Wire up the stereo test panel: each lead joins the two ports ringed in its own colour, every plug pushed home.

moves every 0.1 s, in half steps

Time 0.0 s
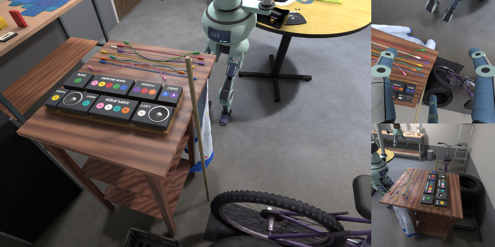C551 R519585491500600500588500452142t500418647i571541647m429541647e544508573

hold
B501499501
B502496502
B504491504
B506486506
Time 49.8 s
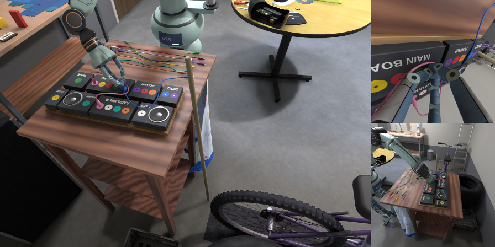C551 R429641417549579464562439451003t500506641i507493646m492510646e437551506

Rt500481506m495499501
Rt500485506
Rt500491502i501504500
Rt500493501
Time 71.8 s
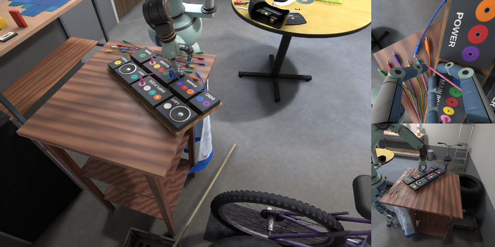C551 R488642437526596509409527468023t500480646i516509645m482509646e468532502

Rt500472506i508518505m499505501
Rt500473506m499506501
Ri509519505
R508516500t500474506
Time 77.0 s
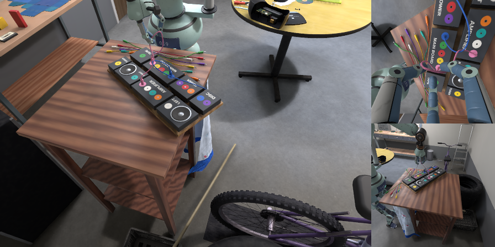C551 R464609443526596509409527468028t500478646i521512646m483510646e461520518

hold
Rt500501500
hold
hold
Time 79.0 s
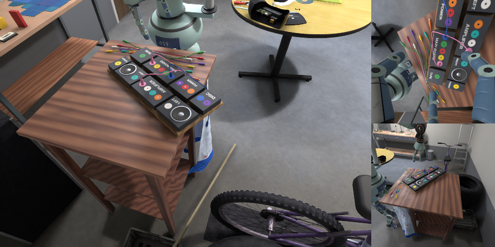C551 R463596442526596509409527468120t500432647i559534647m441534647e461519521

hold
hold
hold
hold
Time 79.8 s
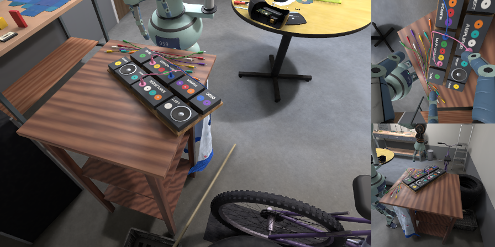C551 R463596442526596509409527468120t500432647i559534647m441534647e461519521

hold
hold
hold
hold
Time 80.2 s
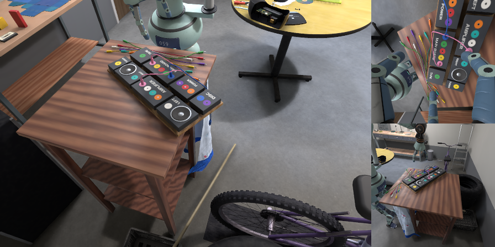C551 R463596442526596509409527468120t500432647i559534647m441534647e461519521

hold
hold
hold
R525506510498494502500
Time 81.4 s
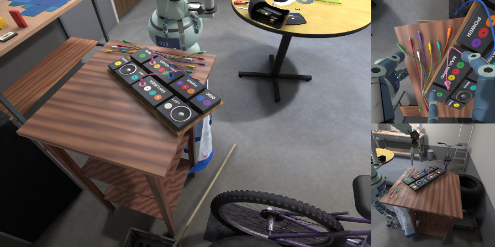C551 R491619453506600503419506441120t500432647i559534647m441534647e471516526

R524598503493482512500
R510590499496490506500
R498574494
R492558494
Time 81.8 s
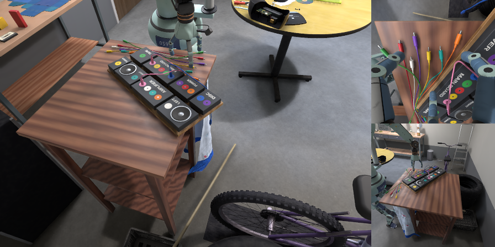C551 R494639453500600500425500434120t500432647i559534647m441534647e474521517

R491542491
R489522489
R487506487
R481500489500498500500
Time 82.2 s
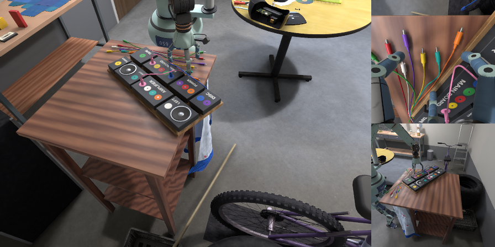C551 R491645450500600500425500434120t500432647i559534647m441534647e474523513

R476500495500496500500
R472500498500494500500
R464500500500492500500m498505499
R456502501500488500500i498503500m494509499
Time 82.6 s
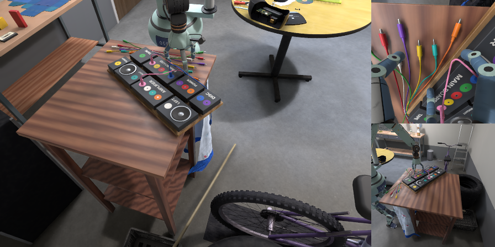C551 R486645450500600501427500431113t500432647i563530647m448521648e473523513

R448502501498486500500i496503500m489514498
R440502500498486500500i491508501m485521498
R434504496498488498500i489511501m480529497
R428506492500488498500i486515501m475536496
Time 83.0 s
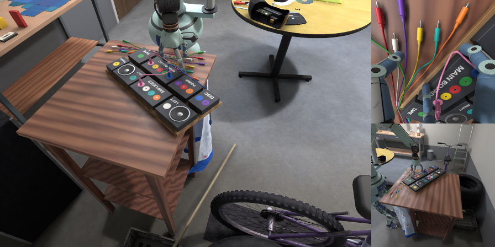C551 R480644451500600500434500425107t500432647i569521645m457506646e469522514

R425508487500488500500i486519501m468545494
R421510483498486502500i486523501m460553492
R419508481498488502500i485525502m454559489
R423508477498490502500i484527501m449564484
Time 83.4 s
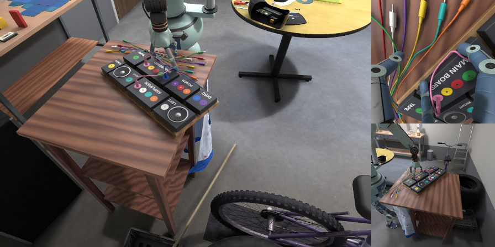C551 R469644453502600501443502418101t500432647i567518644m463497644e466522515

R429508474498492504500i483529501m448568482
R445508475i482531500m450570482
R461510478500498504500i482532500m455571482
R467510478i482534499m459571481
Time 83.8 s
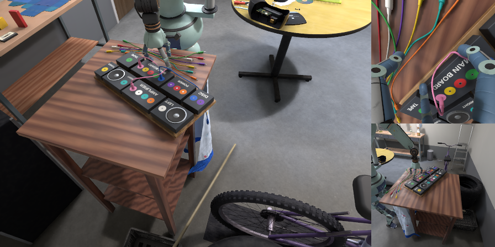C551 R464644452502600501446502416105t500432647i565520645m454500644e464522515

Ri482534499m461571480
Ri482536498m463572479
Ri482537498
Ri482538497
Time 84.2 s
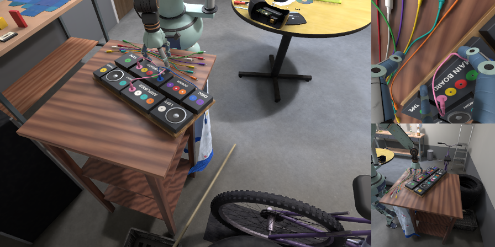C551 R463644452503600500446502416108t500432647i563522646m450503645e463522515

Ri483538496
hold
R473510478i484537496
hold
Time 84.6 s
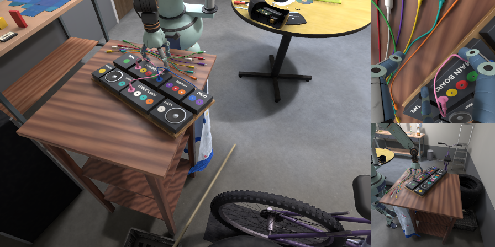C551 R463644452503600500446501416110t500432647i561525647m446508645e463522515

Ri486536495
Ri487535495
hold
Ri490532495
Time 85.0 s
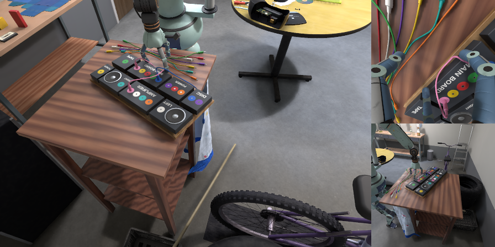C551 R463644452503600500446501416112t500432647i559529647m444512646e463522515

Ri490532495
Ri490532494
hold
Ri492531494
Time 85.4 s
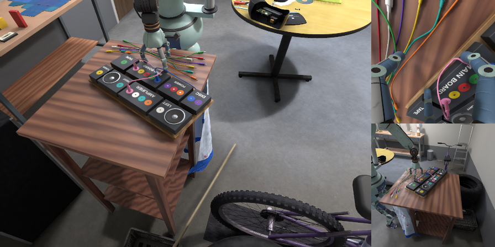C551 R463644452502600500446501416114t500432647i558533647m443517646e463522515

hold
hold
Ri494527494
hold
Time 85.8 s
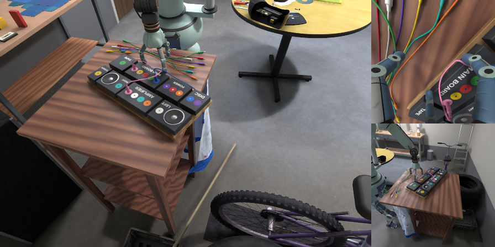C551 R463644452502600500446501416117t500432647i556538647m440524646e463522515

Ri495525494
hold
Ri497521495
Ri498518496m477545478
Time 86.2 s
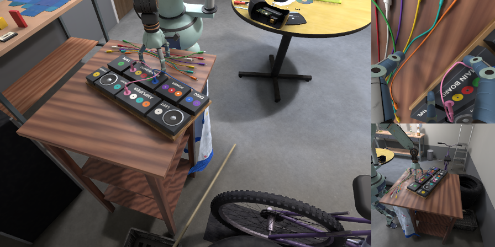C551 R462644452502600500446501416120t500432647i555542646m439529646e463522515

Rm478544478
Ri499515497m479544479
Ri499513497m480543479
Ri500512497
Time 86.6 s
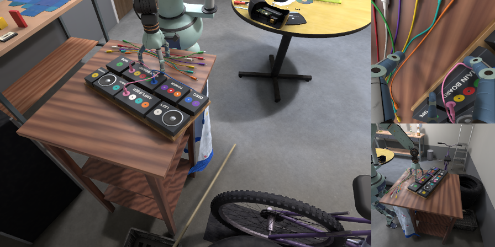C551 R462644452501600501445501416123t500432647i554544646m438533646e463523514

Ri501510497m482540480
Ri502509497
Ri502508498m483539481
Ri502506498
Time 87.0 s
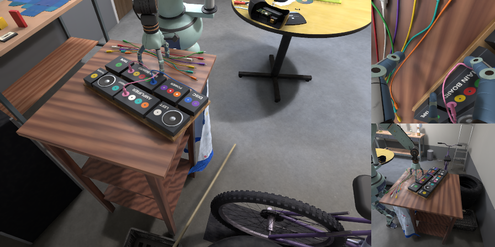C551 R461645452501600501444501417124t500432647i554544646m438536646e463523514

Ri503505499m484538482
R493502488498496502500i503504499m485537482
R510500505498502502500i504502499
R527498522498508500500i503500499m486533483
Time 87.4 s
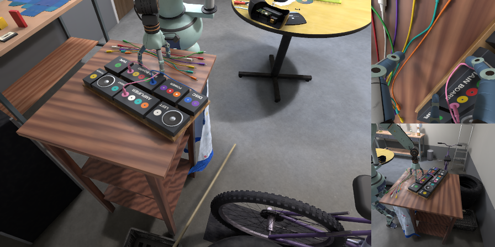C551 R463645453500600501441501419132t500432647i557547645m436549644e464522515

R540492535498512500500m489523486
R535492548500510502500i500494501m494510493
R504498558500506502500i500491501m510481510
R469500554i500491501m515471513
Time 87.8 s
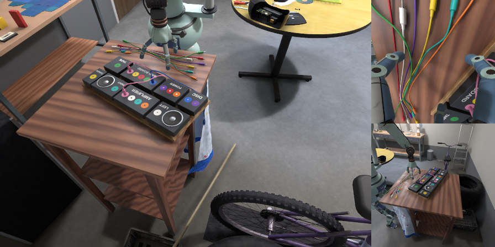C551 R469644460500600500435500424142t500432647i559542645m425566633e466518522

R443502545i500494501m513472511
R438504526m508483505
R448506505
R463504490i500499500
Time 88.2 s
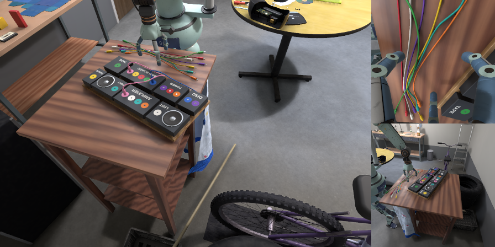C551 R457645469500600499434500425122t500432647i559535647m440536646e462516525

R475502482
R479500481500498500500
R475502480500496500500
R469500480500494500500
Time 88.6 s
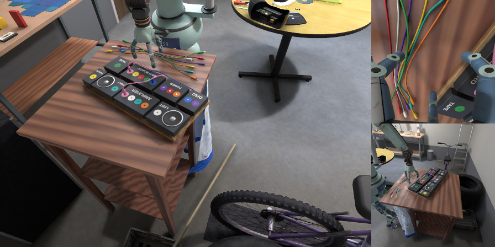C551 R450645464501600500436500424120t500432647i559534647m441534646e460518522

R465500480500490500500
R461500482500488500500
R459500479500488500500
R457500477500486502500
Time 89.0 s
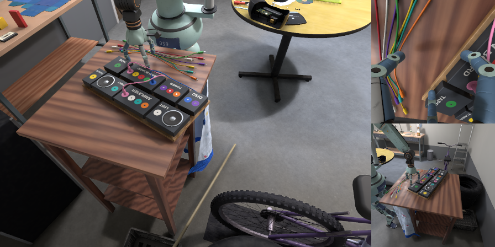C551 R442645461501600501442501418115t500432647i560529647m444526647e457520519

R454502471498486502500i499504500m495507499
R446504465498486500500i498507500m491515499
R442504460498486500500i496512501m485525499
R439504454498486500500i494518501m479537499
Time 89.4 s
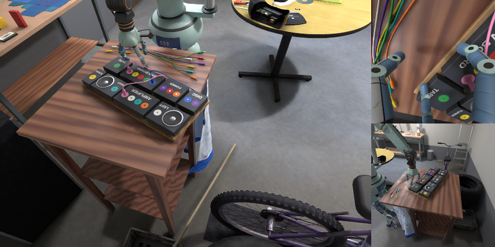C551 R437645458501600501450502413105t500432647i566516645m455502645e455522516

R437506448496486500500i492524502m474547498
R435510442494486500500i492527501m467553495
R434510436494486502500i491531501m460560492
R436512434494486502500i492534500m456564487
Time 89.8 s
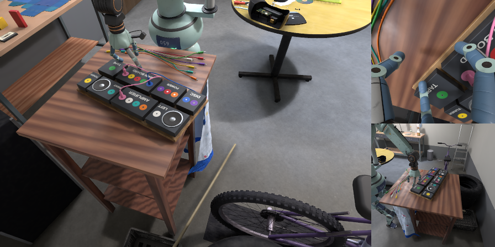C551 R428644454501600504461504408100t500432647i566512645m461495644e451526512

R434510430492486502500i490536500m450570483
R440512432492486502500i491538498m454570481
R444512434492488502500i491540497m455572481
R452512441492488502500i493539496m464569479
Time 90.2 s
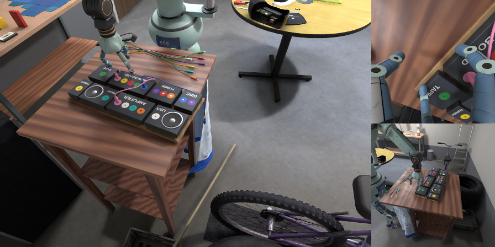C551 R420644448501600504468504405107t500432647i563517646m450502645e447530508

R453512443492488502500i493541495m466570479
R461512448i492542495m468570479
R473510458494494500500i493541494
Ri493541494
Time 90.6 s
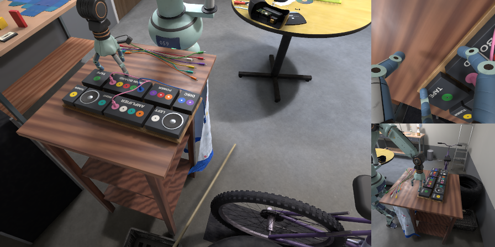C551 R416644444501600503472503404114t500432647i562522646m439508645e445532506

Ri495540494
R482510469i496540493
Ri498538493
hold
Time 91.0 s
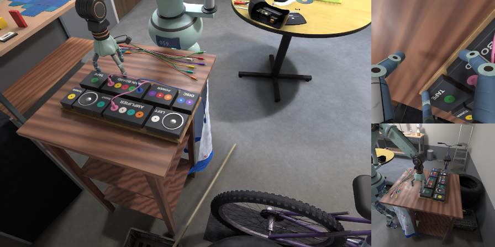C551 R416644444501600502473502404119t500432647i559529647m433517645e445532506

Ri499536492
Ri500536491
Rm487548480
Rm489542481
